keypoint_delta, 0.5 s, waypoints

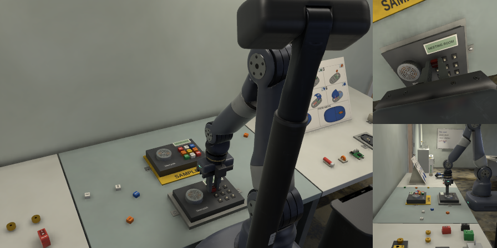R 129 816 889, 1 100 -1, 89 0 45, 17. Base. Camera 869, 3 54 84, 100 -5 0

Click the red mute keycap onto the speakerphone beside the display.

R500514499516500508485501493 B500500500
